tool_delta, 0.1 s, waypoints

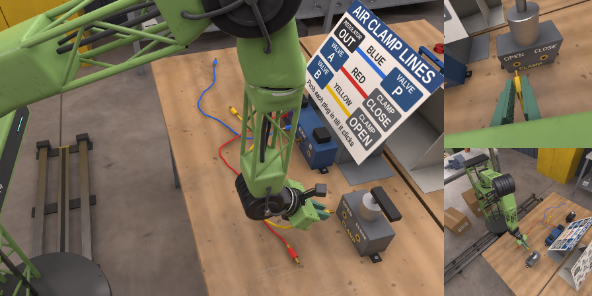R 264 812 539, 75 62 21, 27 0 -96, 14. Base. Camera 886, 0 73 68, 100 0 0

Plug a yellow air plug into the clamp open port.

R492500520499500501486 B500500500
